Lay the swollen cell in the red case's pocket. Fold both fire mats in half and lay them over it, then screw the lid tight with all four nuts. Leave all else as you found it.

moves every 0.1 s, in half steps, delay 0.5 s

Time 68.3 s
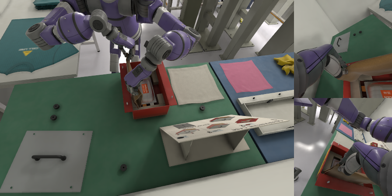C557 R480634402502600500600498500001t516531624i521548625m504545625r487547621e383605398 L490634346498600499586502551000t516471624i521457623m505459621r488453622e556611410

R547540509502500486500 L550540509505500486500e518492519
R545540508502500486500 L545538508503500485500e512496516
R542538508503502485500 L543538507503500485500e510498513
R536538507502502483500 L536538507502500483500
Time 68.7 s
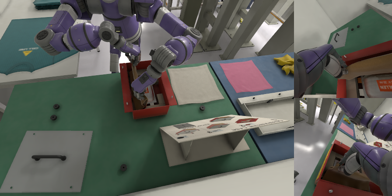C557 R489645403505600501600495500001t516531624i521548625m504545625r487547621e389612398 L498645347502600499586499551000t516471624i521457623m505459621r488453622e561614416

R532538505504500482500 L532538505504500482500
R526538505504500482500 L526538505504500482500
R524538504504500482500 L524538502504500482500
R521536504502500483500 L521534504502500483500
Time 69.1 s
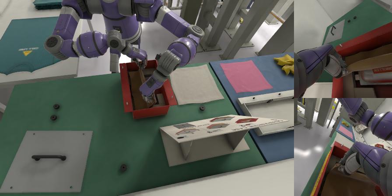C557 R497652405514599502599486500001t516531624i521548625m504546625r487547621e393619399 L507652349510599501586491550000t516471624i521457623m505459621r488453622e563614419

R518530504501500484500 L518528504502500486500
R512520503501500489500 L514520502501500489500
R508514501 L508514501502500493500m501506497
R506506501500502497500 L503506500
